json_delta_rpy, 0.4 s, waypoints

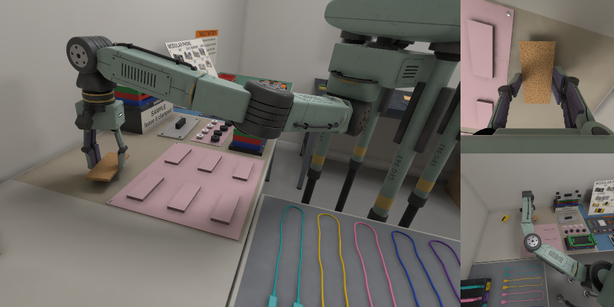R 842 -156 43, 0 0 -100, 87 -50 0, 55. Base. Camera 867 466 381, -45 -76 -46, -88 47 9

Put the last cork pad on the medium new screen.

{"arm": {"position": {"x": -53.4, "y": -10.0, "z": 61.4}, "rotation": {"roll": 0.0, "pitch": -0.2, "yaw": -1.4}, "grip": 0.43}, "base": {"forward": 0.0, "left": -0.1, "turn_left": 0.0}}
